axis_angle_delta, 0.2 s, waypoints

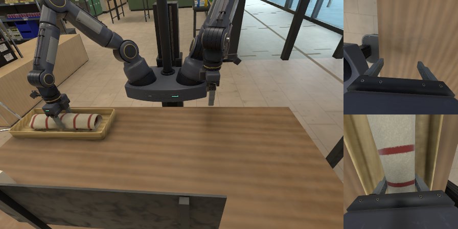R 391 -443 877, 0 0 -100, -100 -2 0, 67. L 340 223 987, 0 0 -100, 100 2 0, 94. Base. Camera 966 153 1392, -77 -12 -63, -10 99 -7

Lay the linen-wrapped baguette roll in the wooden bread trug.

right position: 0.0 0.0 -0.2; gripper: 6.5
left position: 0.0 0.0 0.0; rotation: -1.00 0.05 0.00 0.1
base: 0.0 0.0 0.0
